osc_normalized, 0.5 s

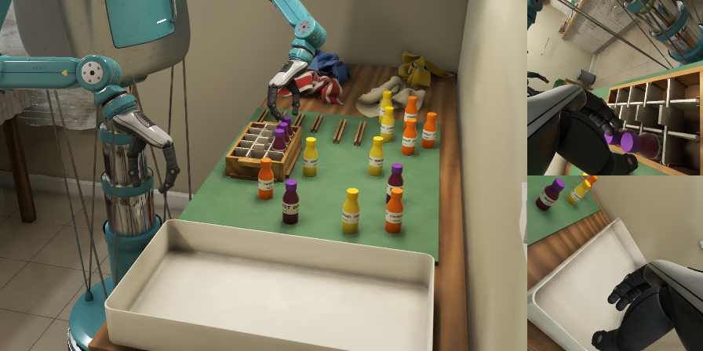R 463 -327 1001, 9 -24 -97, 94 35 0, 42, tips 15 18 124, 21 75 126, 4 75 126. L 365 260 934, 25 -8 -96, 29 96 -1, 39, tips 15 -20 124, 21 -74 125, 4 -74 126. Base. Camera 1270 -1045 1560, -53 71 -46, 80 60 0

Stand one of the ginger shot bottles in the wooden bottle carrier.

[0.000, 0.000, 0.000, 0.000, 0.000, 0.000, 0.12, 0.000, 0.000, 0.000, 0.000, 0.000, 0.000, 0.000, 0.000, 0.000, 0.490, -0.266, 0.091, 0.019, 0.010, 0.146, 0.13, -0.001, 0.010, 0.000, 0.000, -0.006, 0.000, 0.000, 0.000, 0.000, 0.000, 0.000, 0.000]
